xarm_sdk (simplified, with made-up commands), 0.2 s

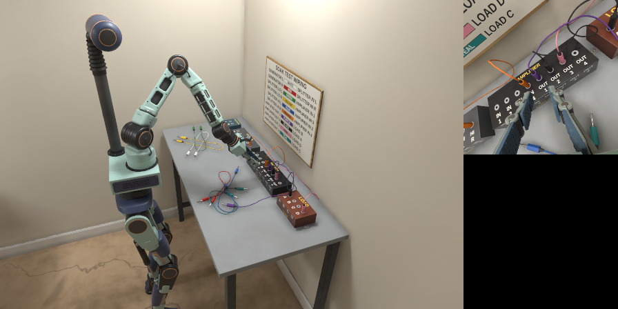R 595 -16 141, 66 2 -75, -22 -95 -22, 33. Base. Camera 41 -1360 1098, 25 80 -54, 95 -30 0
arm.set_servo_cartesian([594.9, -16.4, 141.1, -163.4, -38.2, -23.6])
arm.set_gripper_position(205)
base.move(0.0, 0.0, 0.0)

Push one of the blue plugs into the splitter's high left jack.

arm.set_servo_cartesian([566.8, -22.2, 152.1, -160.1, -26.4, -33.9])
